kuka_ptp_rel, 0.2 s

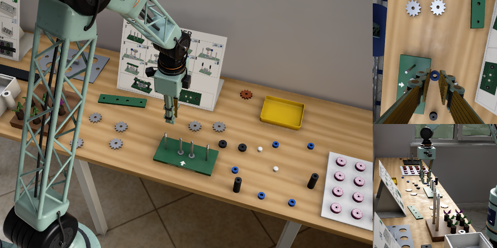R joints 16 22 123 2 35 72, 601 -159 131, 0 2 -100, 100 1 0, 21. Torso joints 19. Base. Camera -312 -502 1265, 61 19 -77, 31 -95 1

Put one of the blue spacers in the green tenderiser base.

PTP_REL {A1 3.91, A2 -1.14, A3 0.18, A4 -0.02, A5 0.97, A6 -3.89}
GRIP(11.0)
